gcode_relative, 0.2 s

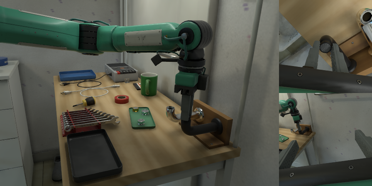R 613 -75 321, 40 91 -7, 92 -39 8, 110. L 604 527 102, -1 0 -100, 3 100 0, 23. Camera 718 -48 354, -38 87 -32, 91 41 1

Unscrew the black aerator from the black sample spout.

T1 G91 G1 X-0.1 Y-0.5 Z0.0
T2 G91 G1 X0.0 Y-0.1 Z0.0 A-0.1 B-0.2 C-0.2 S0.0
